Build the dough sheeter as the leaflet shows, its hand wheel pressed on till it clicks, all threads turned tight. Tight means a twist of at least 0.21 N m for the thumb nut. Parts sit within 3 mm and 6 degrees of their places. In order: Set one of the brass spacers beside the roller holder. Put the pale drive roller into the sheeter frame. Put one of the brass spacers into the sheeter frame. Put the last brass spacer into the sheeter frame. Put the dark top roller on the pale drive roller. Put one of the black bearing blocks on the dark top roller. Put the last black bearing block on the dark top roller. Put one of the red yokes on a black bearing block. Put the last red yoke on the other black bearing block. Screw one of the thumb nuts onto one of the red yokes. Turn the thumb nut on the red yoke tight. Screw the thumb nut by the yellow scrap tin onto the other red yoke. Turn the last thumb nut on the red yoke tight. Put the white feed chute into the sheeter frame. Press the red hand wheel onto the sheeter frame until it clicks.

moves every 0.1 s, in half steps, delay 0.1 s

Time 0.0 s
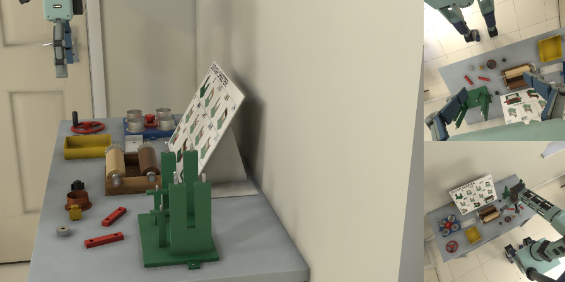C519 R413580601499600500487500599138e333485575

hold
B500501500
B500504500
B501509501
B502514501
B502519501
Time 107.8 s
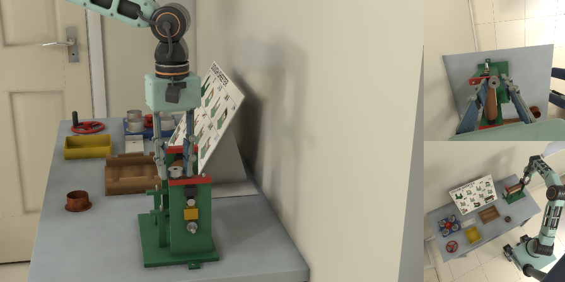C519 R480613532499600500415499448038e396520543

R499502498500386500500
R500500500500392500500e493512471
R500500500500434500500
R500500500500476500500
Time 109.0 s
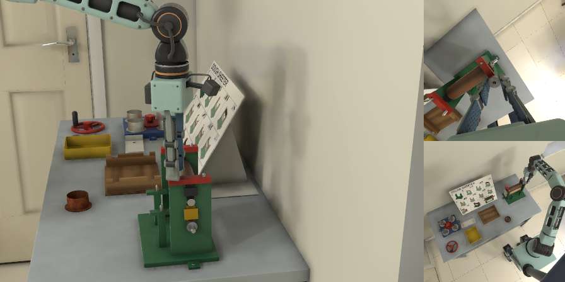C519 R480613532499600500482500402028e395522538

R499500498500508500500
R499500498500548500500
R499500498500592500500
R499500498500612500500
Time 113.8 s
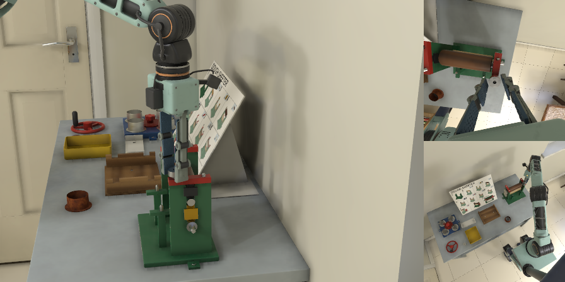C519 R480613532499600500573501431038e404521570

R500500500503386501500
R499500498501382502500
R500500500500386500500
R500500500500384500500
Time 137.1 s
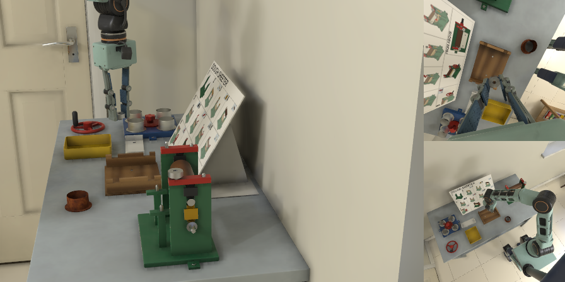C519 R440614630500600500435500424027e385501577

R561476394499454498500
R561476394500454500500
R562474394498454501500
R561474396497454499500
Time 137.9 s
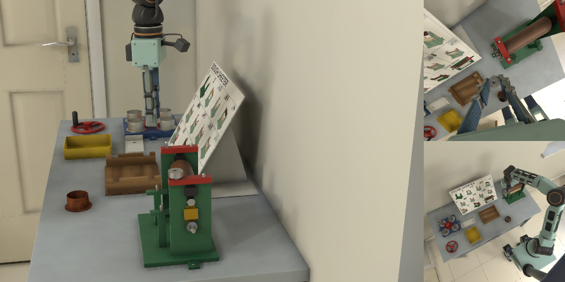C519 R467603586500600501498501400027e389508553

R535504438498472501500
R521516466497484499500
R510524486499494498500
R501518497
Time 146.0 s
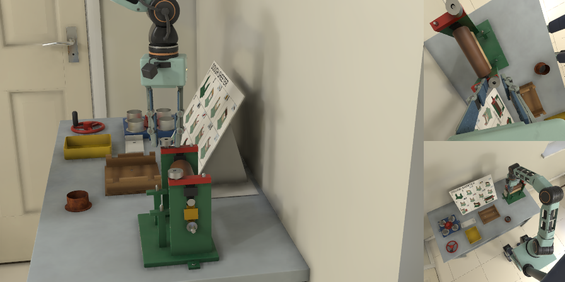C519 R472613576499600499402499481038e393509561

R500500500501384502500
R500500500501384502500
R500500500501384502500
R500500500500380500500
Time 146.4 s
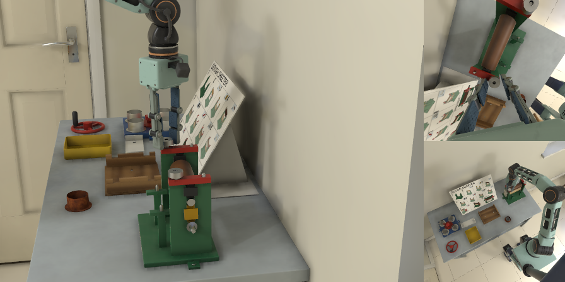C519 R472613577499600499452499412038e393513554

R500500500500382500500
R500502500501392502500
R500500500501432502500
R500500500500476500500
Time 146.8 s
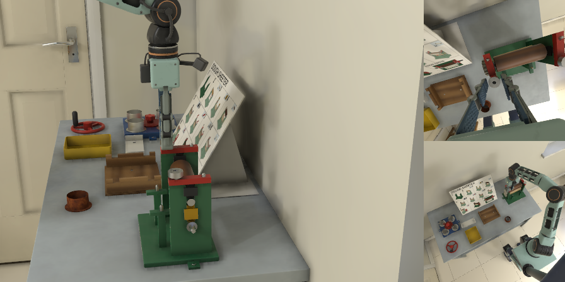C519 R472613576499600500523500403038e394516548

hold
hold
R501502497500502500462
hold
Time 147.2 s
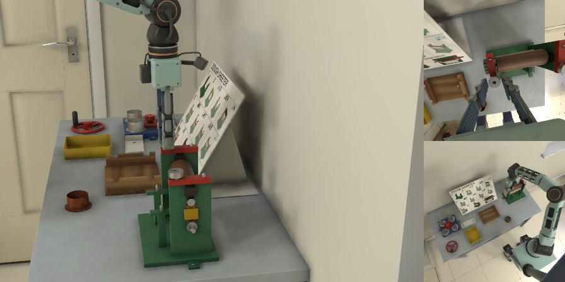C519 R472613576499600499525500403036e394515548

R500500500
R500498500500500500500
hold
hold
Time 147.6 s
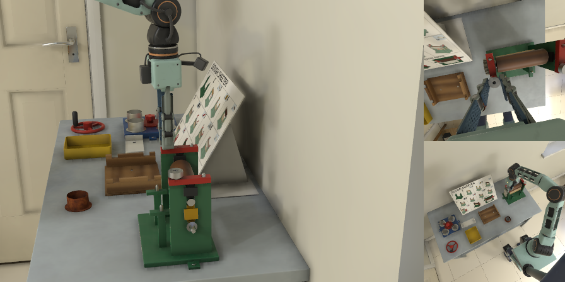C519 R472613577499600500525500403028e394515548

R500498500500508500500
R500500500500548500500
R500500500500592500500
R500500500499614498500
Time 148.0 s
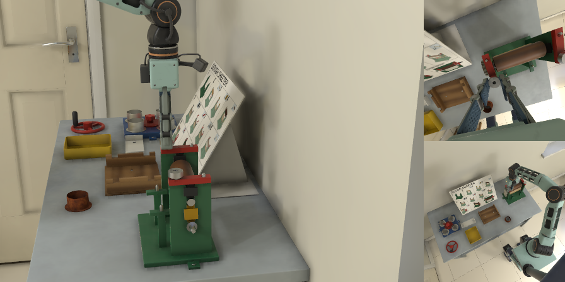C519 R472613577499600500489500401028e394514551

R500500500499618498500
R500500500499618498500
R500500500499618498500
R499500498499618498500
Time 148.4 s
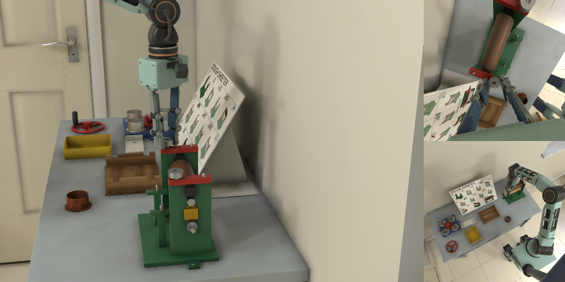C519 R472613577499600499417499445028e393511558

R499500498499618498500
R499498498499618498500
R499498498499616498500
R499498498499618498500e499494523
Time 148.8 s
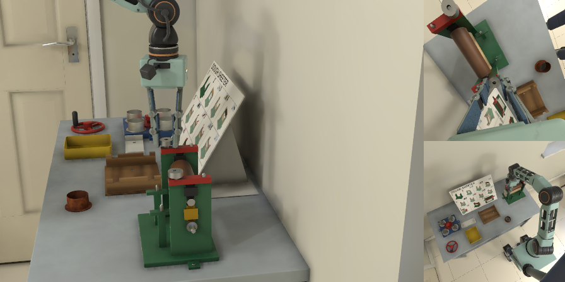C519 R472613577499600500404499529028e393509565

R499498498499620498500
R497498499497618499500
R497498499497616499500
R497498499497616499500
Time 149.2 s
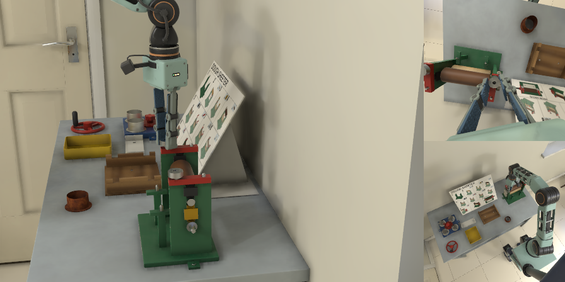C519 R472613577498600500462500593028e393508570

R497498499497618499500
R497500499497618499500
R497500499497620499500
R497500499497616499500
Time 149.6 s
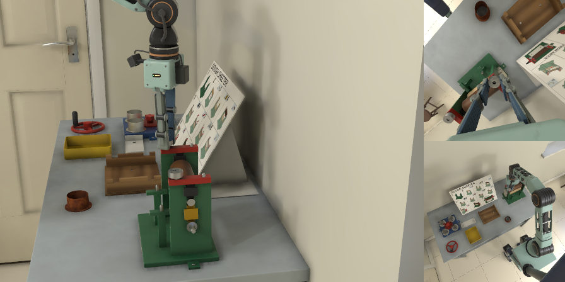C519 R472613577499600500548501588028e392508577

R498500501498616501500
R498500501500616500500
R498500501500618500500
R498500501498618501500
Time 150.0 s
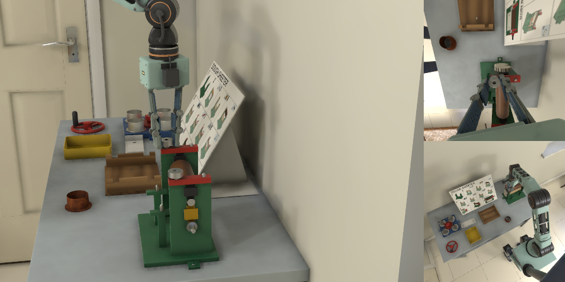C519 R472613576499600500598501518028e392508583

R498500501497616499500
R498500501497616499500
R498500501499618498500
R498500501499616498500
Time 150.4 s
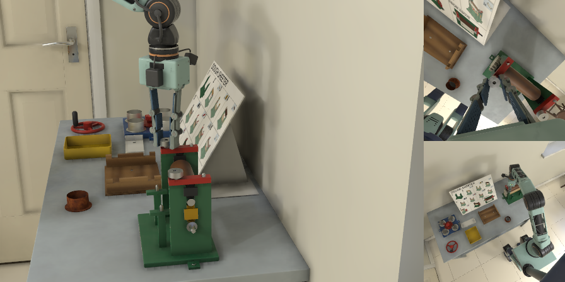C519 R472613576499600500577501436028e393509589

R498500501497618499500
R498500501498616501500e500506525
R498500501497608499500
R498500501497568499500
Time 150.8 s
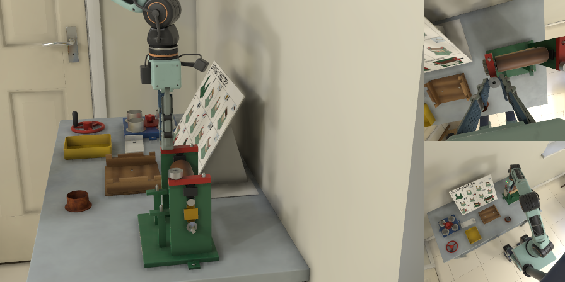C519 R472613577499600500501500400028e393511595

hold
hold
hold
R497498499498500501510
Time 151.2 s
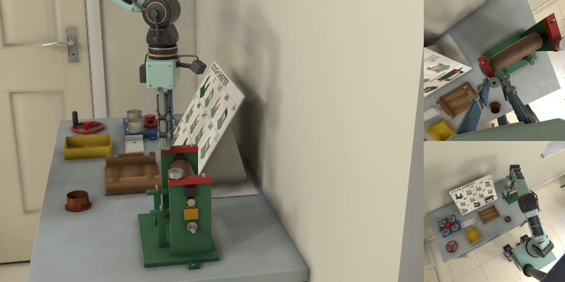C519 R472613577500600500491500400028e393511596

hold
R500500500
hold
R502500499500472500500
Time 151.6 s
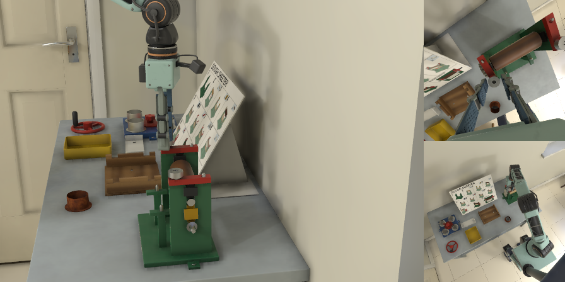C519 R472613577499600499490499400038e393511596

R500500500501426502500
R500500500501394502500
R500500500501384502500
R500498500503382501500
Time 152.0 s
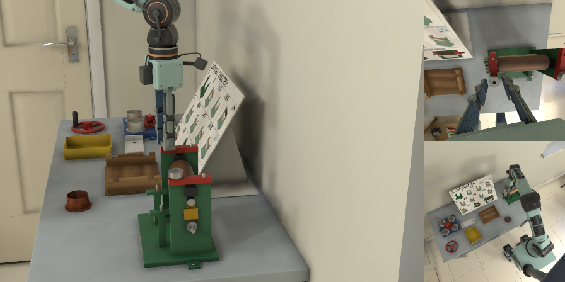C519 R472613577499600499556500417038e393509591

R500498500503382501500
R502500499500384500500
R500500500500384500500
R500500500501384502500
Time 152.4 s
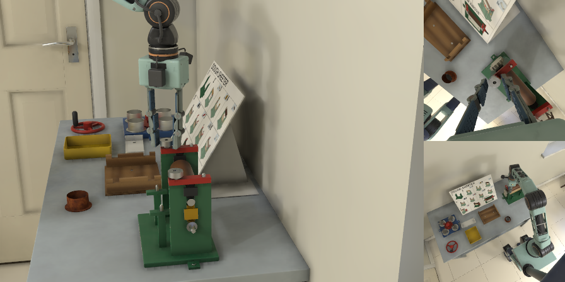C519 R472613577499600499600501491038e392508585

R500500500501384502500
R500500500501382502500
R500500500501384502500
R500500500501384502500
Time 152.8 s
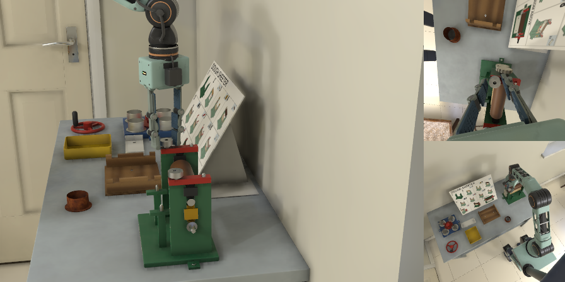C519 R472613576498600499570502571038e392508579

R500500500501384502500
R500500500501382502500
R500500500503384501500
R500500500503382501500
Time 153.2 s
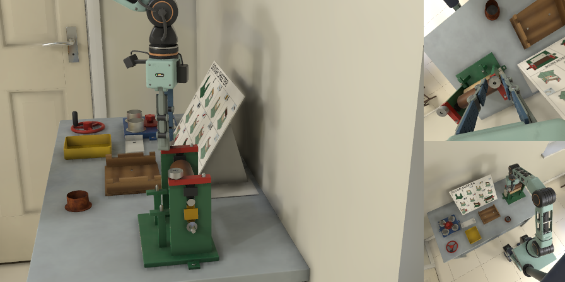C519 R472613577498600499489501599039e392508573

R500500500500384500500
R500500500500380500500
R500500500501384502500
R500502500501384502500e504508465
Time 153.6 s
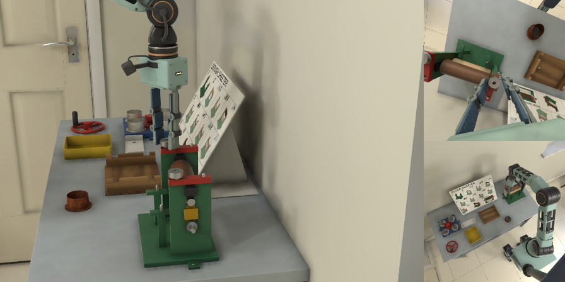C519 R472613576499600499416499554038e392508567

R501500502500384500500
R500500500500384500500
R500500500501384502500
R500502500501386502500
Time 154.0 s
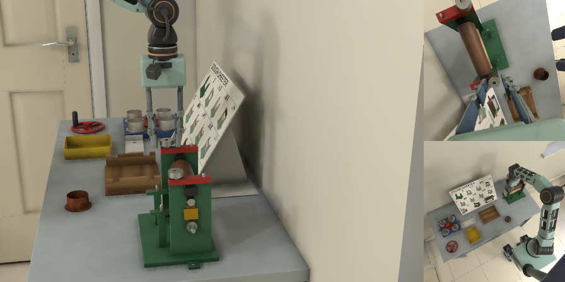C519 R472613577499600499404499471038e393510560

R500500500500382500500
R500500500500380500500
R500500500501382502500
R500500500501384502500
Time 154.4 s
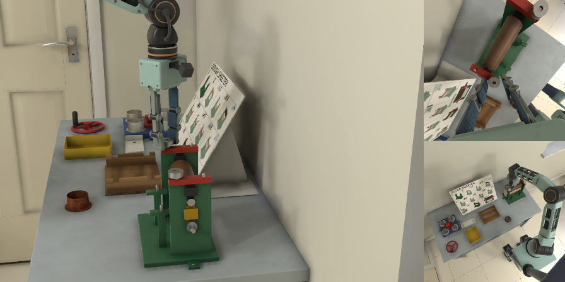C519 R472613577499600499463499407038e394513553

R500500500501384502500
R500500500500410500500e503518470
R500502500500456500500
R500500500500490500500
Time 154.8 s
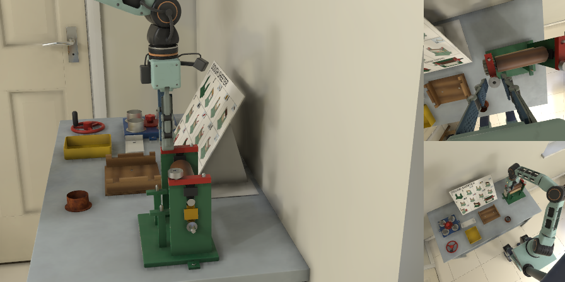C519 R472613576499600499525500403039e394516548

hold
R500500500
R500500500500500500461
R500500500
hold
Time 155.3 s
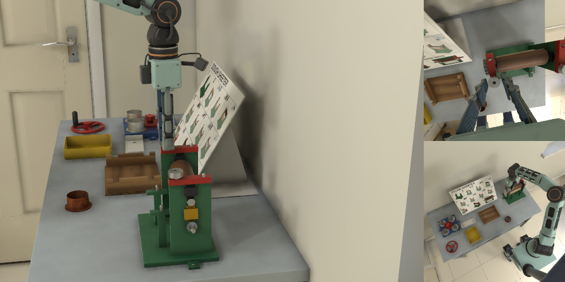C519 R472613577499600499525500403035e394516548

hold
hold
hold
R500500500500526500500
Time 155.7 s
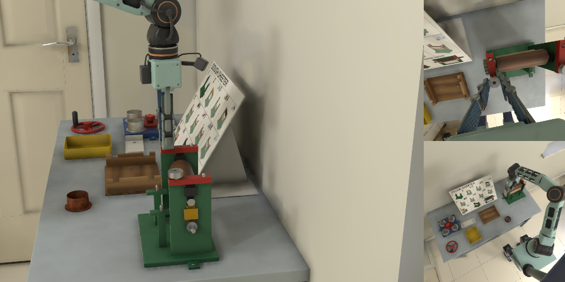C519 R472613577499600499525500403027e394516548

R500500500500574500500
R500500500500606500500
R500500500499614498500
R500500500499618498500
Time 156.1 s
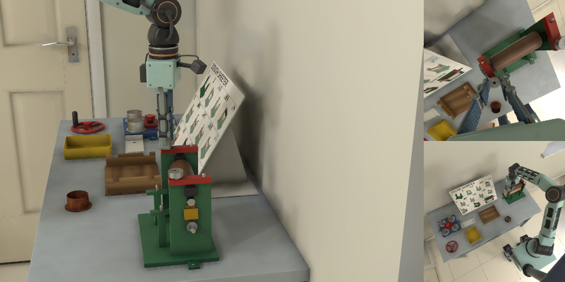C519 R472613577499600500468500405027e394513553

R500500500499618498500
R500500500499620498500
R500500500499616498500
R500500500499618498500
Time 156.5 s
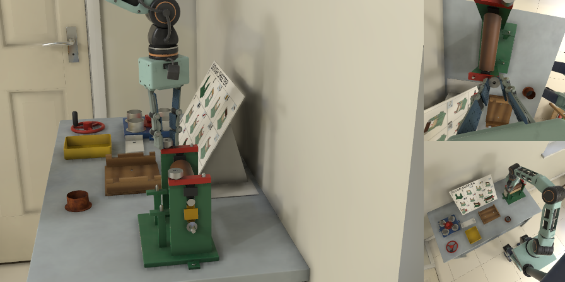C519 R472613577499600500407499464026e393510560

R500500500497618499500
R500500500497616499500
R499500498497618499500
R499500498499618498500
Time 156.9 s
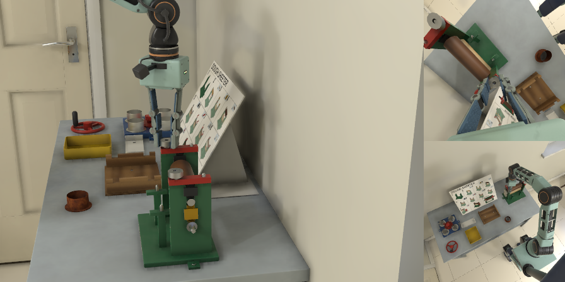C519 R472613577499600500413499549026e393509567

R497500499497618499500
R498500501497618499500
R498500501497618499500
R498500501497618499500
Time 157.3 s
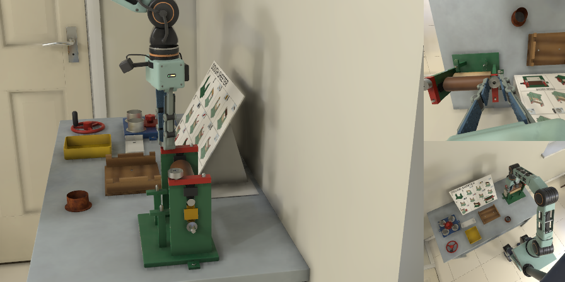C519 R472613577499600500483500599026e393508573

R497500499497618499500
R497500499497618499500
R498500501498616501500
R498500501498618501500
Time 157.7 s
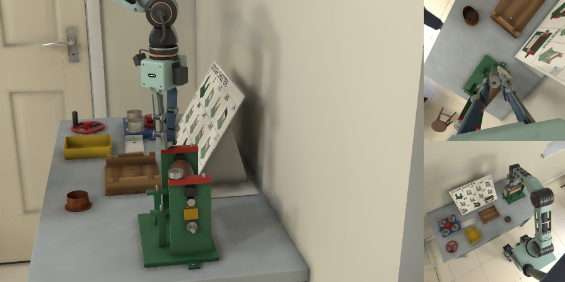C519 R472613577499600500566501575026e392508579

R498500501498616501500
R498500501498618501500e501502523
R497500499498618501500
R497500499497620499500
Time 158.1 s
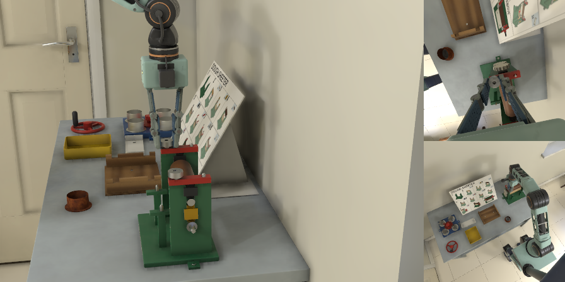C519 R472613577499600500600501497026e393508585

R498500501497618499500
R498500501497616499500
R498500501497616499500
R497500499497618499500
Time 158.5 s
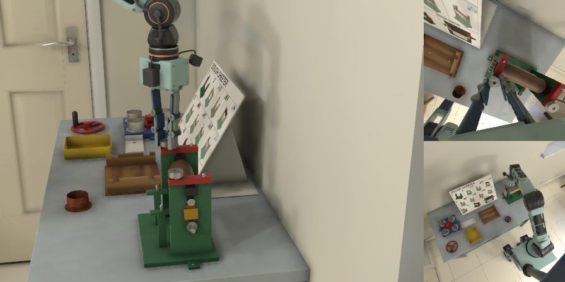C519 R472613577499600500561501421026e393510591

R497500499497618499500
R497500499497592499500
R498500501498542501500
R498500501498510501500
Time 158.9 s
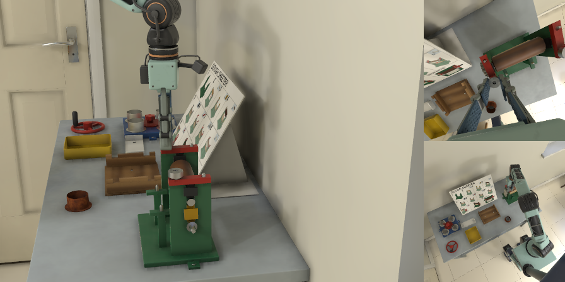C519 R472613577499600500492500400026e393511596

hold
hold
R497500499498498501511
hold
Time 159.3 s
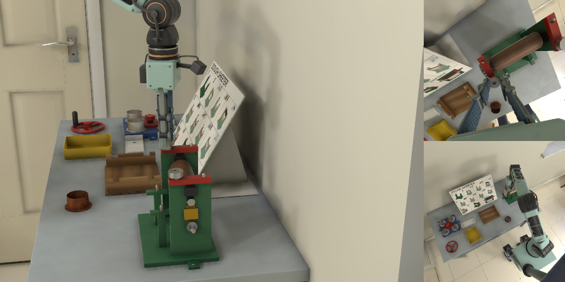C519 R472613577500600500490500400027e393511596

hold
R500500500
R500500500500474500500
R500500500500426500500
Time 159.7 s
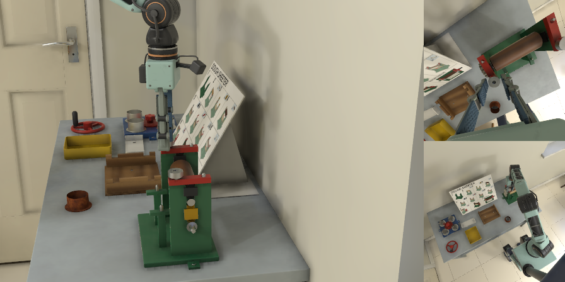C519 R472613577499600500498500400038e393511596

R500500500501392502500
R500500500501382502500
R502500499501382502500
R500500500501382502500
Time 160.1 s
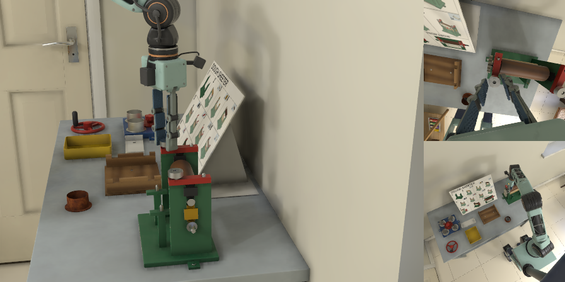C519 R472613576499600500574501433038e393509590

R500500500500382500500
R500500500502380499500
R500500500501380502500
R500500500501382502500
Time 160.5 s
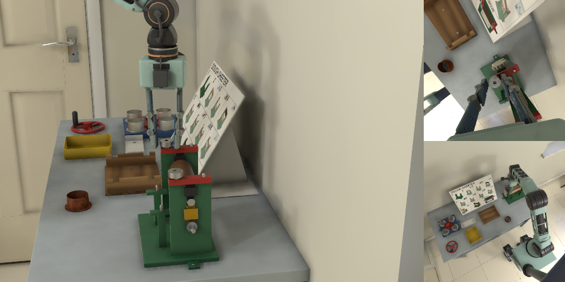C519 R472613576499600499599501515038e392508583

R501500502501380502500
R500500500501378502500
R500500500501380502500
R500500500501380502500
